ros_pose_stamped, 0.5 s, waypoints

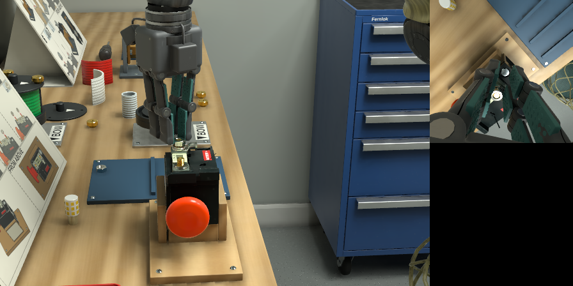R 769 -68 154, 1 1 -100, -100 -9 -1, 17. Camera 1192 809 525, -46 -81 -38, -87 49 0
pose: {position: {x: 0.7692, y: -0.0681, z: 0.1541}, orientation: {x: -0.739, y: 0.673, z: 0.000, w: 0.004}}
gripper: {position: 0.0166}

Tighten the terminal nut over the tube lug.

pose: {position: {x: 0.7743, y: -0.0674, z: 0.1536}, orientation: {x: -0.811, y: 0.585, z: -0.001, w: 0.002}}
gripper: {position: 0.0252}
